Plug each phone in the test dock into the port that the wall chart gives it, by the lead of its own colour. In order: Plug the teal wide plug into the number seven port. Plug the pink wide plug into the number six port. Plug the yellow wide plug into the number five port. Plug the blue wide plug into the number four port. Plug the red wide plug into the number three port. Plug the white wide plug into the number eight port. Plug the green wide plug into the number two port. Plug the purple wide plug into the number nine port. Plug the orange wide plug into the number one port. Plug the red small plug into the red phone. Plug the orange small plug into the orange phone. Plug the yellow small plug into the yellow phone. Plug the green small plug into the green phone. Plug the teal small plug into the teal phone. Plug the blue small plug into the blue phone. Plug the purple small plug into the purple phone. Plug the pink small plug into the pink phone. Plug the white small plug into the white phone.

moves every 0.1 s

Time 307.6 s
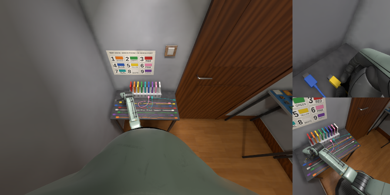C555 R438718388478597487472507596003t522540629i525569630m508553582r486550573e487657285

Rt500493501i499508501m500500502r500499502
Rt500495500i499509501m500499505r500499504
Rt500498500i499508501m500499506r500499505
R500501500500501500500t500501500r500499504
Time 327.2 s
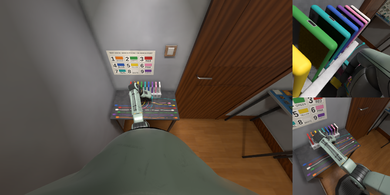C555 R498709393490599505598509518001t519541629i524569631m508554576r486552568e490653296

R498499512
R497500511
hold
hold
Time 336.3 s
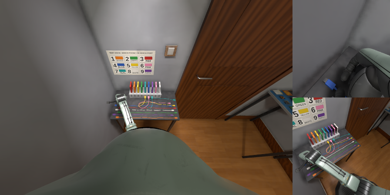C555 R429712379477597489484507598010t522536629i523577631m508553589r486549580e485660277

R495514501
R498513500
R500512500
R501508500
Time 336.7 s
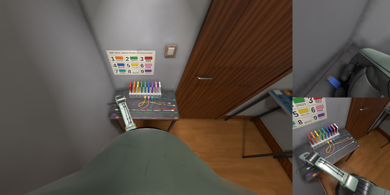C555 R427717379477597489484507598009t523537628i523576631m508553589r486549580e484660278

hold
hold
R501504499t499500501i500499500
Rt499503501i501495501
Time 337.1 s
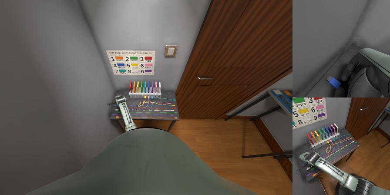C555 R427718380477597490484507598008t523537628i524576630m508553589r486549580e484660278

hold
Rt499503500i501495500
Rt499502500i500495500
Ri500495500
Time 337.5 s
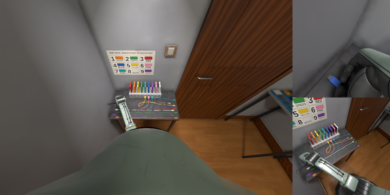C555 R427718380477597490484507598002t524540628i525570630m508553589r486549580e484660278

Rt499498500i499500500
Rt499501499i500499499m500500499r500500499
Rt499502498i500498498m500500496r500500496
Rt500504499i501497499
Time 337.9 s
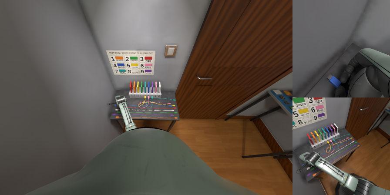C555 R427718379477597490484507598002t523540628i524569630m508553588r486549578e484660278

R501503499t500503499m500500496r500500496
Rm500500496r500500497
Rm500500496r500500497
Rm500500496r500501497
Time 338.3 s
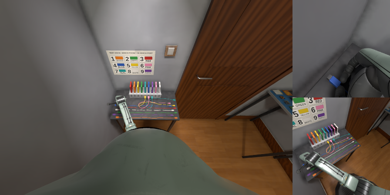C555 R428718380477597490484507598002t523540628i525569630m508553582r486549573e484660278

R500499499
R500495499i500497499m500500497r500501497
R500492500m500501498r500501498
R501490500t500502500i500498500m500501500r500501499
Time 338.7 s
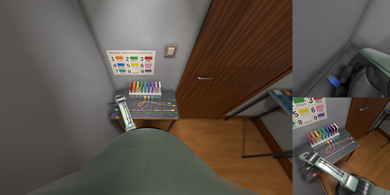C555 R428716379477597489484507598002t523540628i525569630m508553579r486550570e485660277

R501490500m500500502r500500501
R500492500r500500502
R499495500t500503499i500497499m500499502r500499502
hold
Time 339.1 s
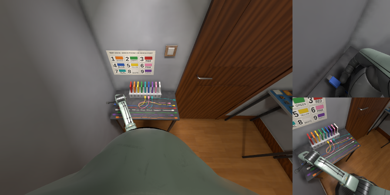C555 R428713379477597489484507598002t523540629i524568631m508553581r486550572e485660277

R500500500
hold
R502498500t500504499r500500501
R507486500t501505498i501497498r500501500
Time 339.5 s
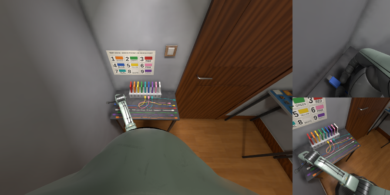C555 R428712379477597489484507598001t523540629i524568631m508553581r486549573e485660277

R512473499i501496498m500500499r500501499
R519463499500502500500m500501498r500501498
R525460498500505500500t501506498i501495498m500501497r500501497
R528468498500510500500t501507497i501494497m500501497
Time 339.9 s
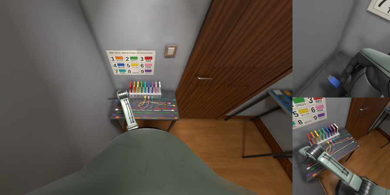C555 R437696378476597492489506599002t523540629i525569631m508553579r486551570e487661276

R528480499500515500500i501493497m500500497r500501498
R527489500499518499500t500508496m500500498r500500498
R524494500499518499500t501509496i502492496
R523497500500518500500r500500499
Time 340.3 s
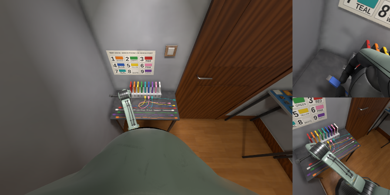C555 R448691378474597498516506599002t523540629i525568631m508554577r486551568e489662273

R522499499500518500500i501492496
R521501499500518499500m500501499
R521502500500518499500
R520501500500517499500
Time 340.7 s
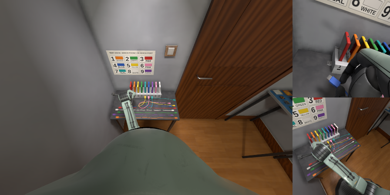C555 R458691378475597505542506590002t523540629i524568631m508554576r486551568e490663270

R520501500500517499500
R520501500500518500500
R520501499500518500500
R520501499500518499500
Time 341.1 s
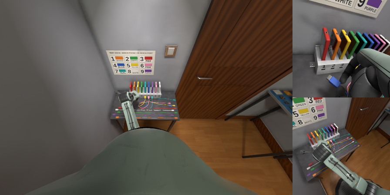C555 R467691378477597512565506576002t523540629i524568631m508555576r486551568e490663269

R520502500500518499500
R520502501500517499500
R520504501500517499500
R520507502500518500500t501507496i501493496
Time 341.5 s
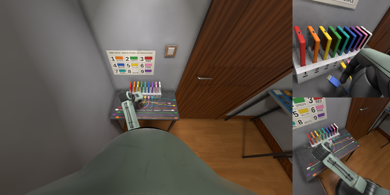C555 R476693379481597518583506555002t523540629i524568631m508555576r486551568e490663270

R520509503500518500500t501508496
R520515504500517499500t501506497i501495497
R519521506500517499500t501504498i501496498m500499501
R517526509500515500500m500499502r500500501
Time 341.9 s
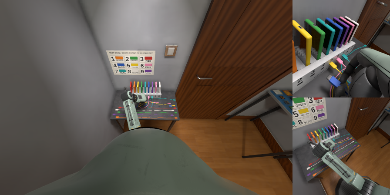C555 R485701381487597522595506532002t523540629i524568631m508554576r486551568e490662274

R514528511500513500500t501505497
R510522511500509499500t500506497i501495497
R505513512500505499500t500507497i501494497m500500499
R502506513500502500500t500507496i501493496r500500499
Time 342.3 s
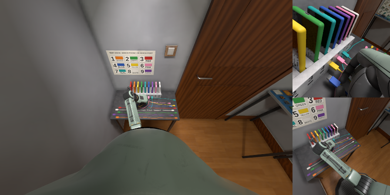C555 R489709387490597523598506520002t523540629i524569631m508554577r486551568e489660279

R501502514t499507497
Rt500506497i501494497
R500500503t500505498
Rt500506497
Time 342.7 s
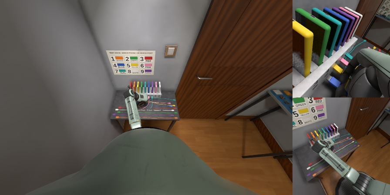C555 R489709390490597523598506520002t522540629i524568631m508554576r486551567e488659283

Rt501504498i501495498r500500501
Rm500500501
Rm500500502r500499502
Rt500505498
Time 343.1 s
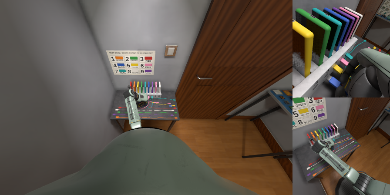C555 R489709390490597524598506520002t523540629i524568631m508553578r486551569e488659283

R500500501500503500500
R499500502500505500500
R499500503500504500500
R500500504
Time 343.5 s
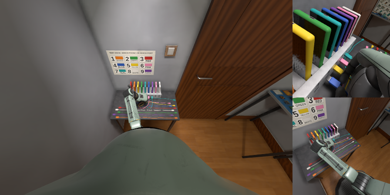C555 R489709391491597524599506515002t522540630i525568631m508554578r486551570e488658285

R500499505
R500500505
R500500504
Rt502506497i501495497
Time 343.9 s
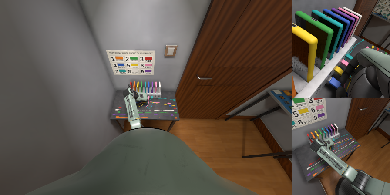C555 R489709392491597524599506515002t521540630i524568631m508554578r486551570e487657287

Rt502507497i501494497m500500499r500501499
Rt502508496m500500498
Ri501493496r500501498
Rt503509496i502492496
R499500504t503515493i502487493r500499500
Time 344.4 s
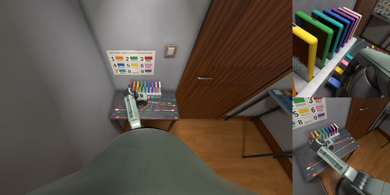C555 R489709392491597524599506515002t521540630i524568631m508554576r486552568e487657287

R499500506t504520489i504483489r500500501
R499500508
R499500510t505521489i504482489r500501499
R498500512
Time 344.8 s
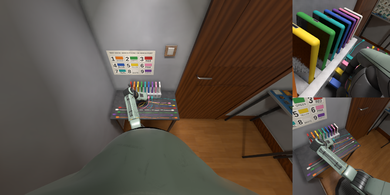C555 R489709394491597524599505514001t520540629i524568631m508554576r486552568e487656289

R497500513
R498499512t505520489
R498500508
R498500508
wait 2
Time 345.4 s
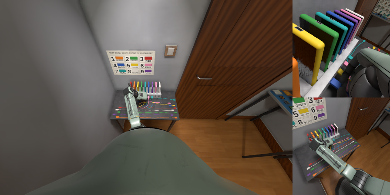C555 R489709395491597524599505514001t519540630i524568632m508554576r486552567e486656290

R499500506t503510495i502491495
R500500502t501500500i500499500
R500500498t500499500i500501500
R500498494t500499500
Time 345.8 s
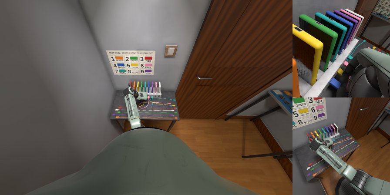C555 R489709393491597524599506515002t519540630i524569632m508554576r486552567e487656288

R500491491499500500500t500498500i500502500
R499482491t500498500i500502500
R494478489500497499500t501498499i499505499m500499506r500498505
R487479484499492499500t502503499i500501499m500500507r500497508
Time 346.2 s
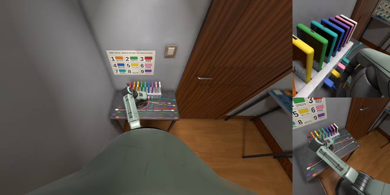C555 R487701389491597524598505518006t520538629i524572631m508553580r486551570e487658285

R481483483499488499500t502500499i499503499m500500507r500497509
R480490484499485499500t502497500i499505500m499500507r500499506
R481496488499483499500m500500503r500500504
R484499491499482500500m500500503r500500503
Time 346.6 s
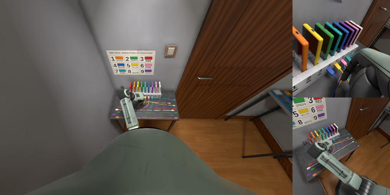C555 R479697382487597520591504540010t522536629i523577631m508553587r486549578e488661277

R486500494499482500500m500500502
R486501495500482500500m500500503
R486502494500482501500
R487501494500482501500m500500501
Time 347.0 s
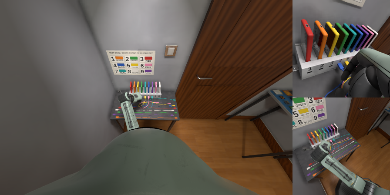C555 R472698380482597515577504564011t522535629i523578631m508553589r486549580e489663271

R487501495500483501500
R487501496500483501500
R487501495500482501500
R487501495500482501500
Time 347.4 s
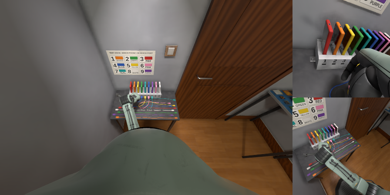C555 R466698377478597509556505583011t522535629i523578631m508553589r486549580e491664266

R487501495500482501500
R487501495500483501500
R486501495499483501500
R486501495499482501500
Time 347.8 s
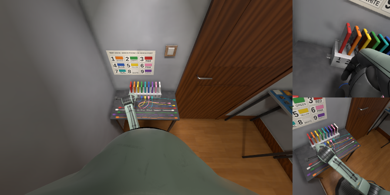C555 R460698375476597502532506595011t522535629i523578631m508553589r486549580e492665264

R486501496500482501500
R486501495500483501500
R486502495500483501500
R485503496500482501500
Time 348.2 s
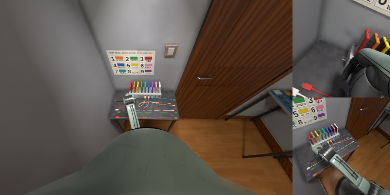C555 R453699372476597495505506600011t522535629i523578631m508553589r486549580e493665265

R482506496499483501500
R479510496499485500500
R478516497500489500500
R479520499500495501500
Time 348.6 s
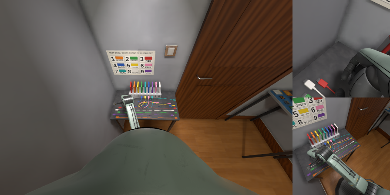C555 R444705371478597490485507599011t522535629i523578631m508553589r486549580e492664267

R486516500
R494507500
hold
hold
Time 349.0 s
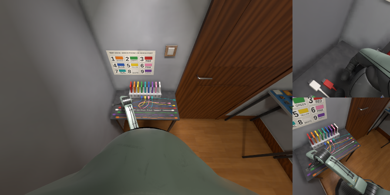C555 R441708371477597490485507599011t522535629i523578631m508553589r486549580e491664267

R495508502500498500500i500499500
R490517505500496500500t501502499i501497499m500500499r500500499
R492518504t500501500i500499500m499500500r501500500
R496515502501499500500t500502499i500498499r500500499
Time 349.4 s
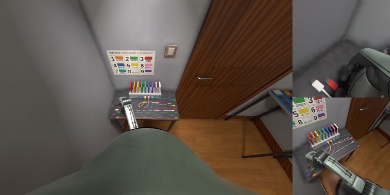C555 R439714372478597489481507598009t522536629i524576631m508553589r487549579e490663269

R498513500t500501500i499500500m500500501r500500501
R500512499t500500501
R500507500t500499500
R500503500i500501501
